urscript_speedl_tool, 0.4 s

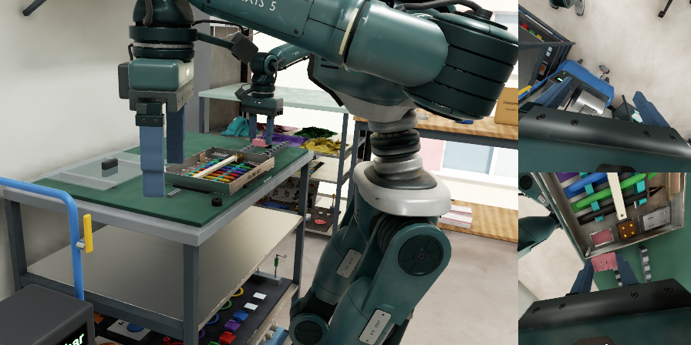R 19 322 1342, 0 100 0, -86 0 51, 41. L -98 162 519, 0 100 0, -1 0 -100, 110. Base. Camera 1251, 1 30 95, 100 -4 0

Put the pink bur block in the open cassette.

speedl(in_tool([0.059, 0.003, 0.090, 0.01, 0.01, -0.24]), a=5) # right
rq_move(184) # right
speedl(in_tool([0.000, 0.000, 0.000, 0.00, 0.00, 0.00]), a=5) # left
rq_move(0) # left
set_base([0.000, 0.000, 0.000])
